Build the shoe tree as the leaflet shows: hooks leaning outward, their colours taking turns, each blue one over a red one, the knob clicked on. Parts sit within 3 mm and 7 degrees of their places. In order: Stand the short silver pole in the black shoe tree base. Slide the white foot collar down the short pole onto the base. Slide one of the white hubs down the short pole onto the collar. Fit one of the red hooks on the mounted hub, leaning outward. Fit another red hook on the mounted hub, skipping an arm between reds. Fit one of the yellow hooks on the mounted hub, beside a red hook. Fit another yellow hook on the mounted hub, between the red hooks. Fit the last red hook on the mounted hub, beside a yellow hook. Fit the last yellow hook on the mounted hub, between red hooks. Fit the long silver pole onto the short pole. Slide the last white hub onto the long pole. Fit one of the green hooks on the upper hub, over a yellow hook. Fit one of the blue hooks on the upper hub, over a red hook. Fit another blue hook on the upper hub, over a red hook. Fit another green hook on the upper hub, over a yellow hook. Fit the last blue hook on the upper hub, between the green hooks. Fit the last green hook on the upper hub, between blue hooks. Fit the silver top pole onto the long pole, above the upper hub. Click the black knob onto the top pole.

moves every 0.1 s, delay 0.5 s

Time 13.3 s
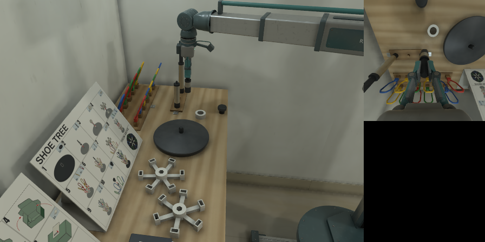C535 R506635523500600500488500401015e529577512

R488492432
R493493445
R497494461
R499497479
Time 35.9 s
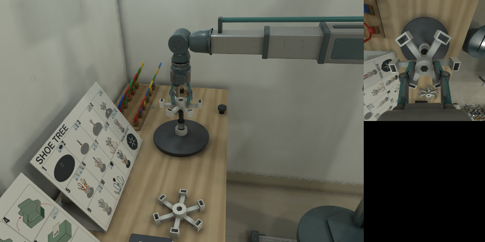C535 R499640478500600500600500494044e523581472

R500502500
R500505500
R500507500
R500508500
R500508500
R500506500
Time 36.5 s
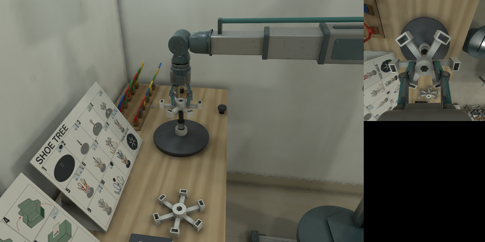C535 R499641478500600501600500494044e523582472

R500505500
hold
hold
hold
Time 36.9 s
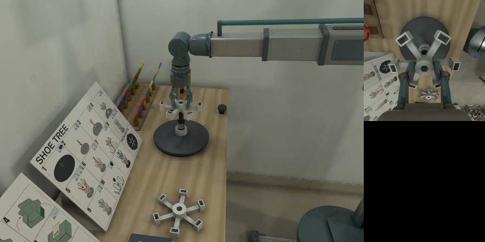C535 R499643478500600501600500494044e523584472

hold
R500503500
R500506500
R500511500
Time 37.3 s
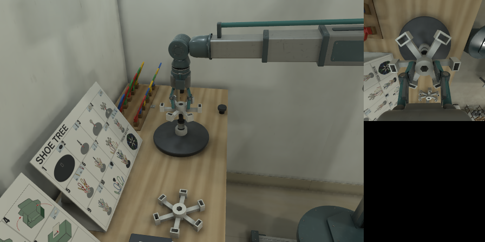C535 R499644478500600501600500494044e523585472

R500515500500501500500
R500517500
R500518500500502500500
R500518500500502501500
R500518500500502500500
R500514500500502500500
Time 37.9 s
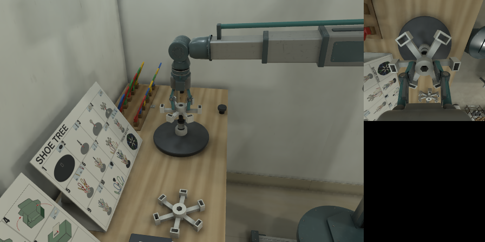C535 R499647478500600501600500494044e523588472

R500509500500502500500
hold
hold
hold
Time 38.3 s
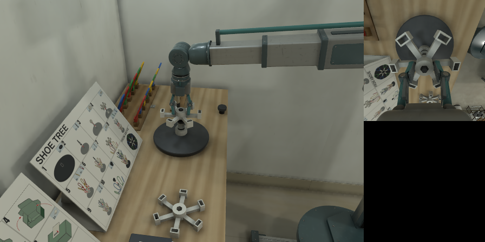C535 R499653478499600501600501492044e523593472

R500501500500500500518
hold
hold
hold
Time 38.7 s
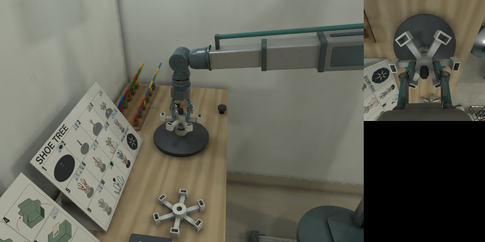C535 R499656478499600501599501490044e523595472

hold
hold
hold
R500498500
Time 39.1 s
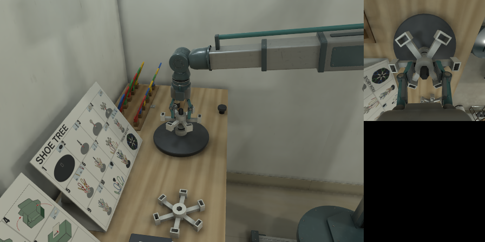C535 R499656478499600501599501490062e523595472

R500495500
R500489500
R500484500
R500479500
R499475500
R496470502
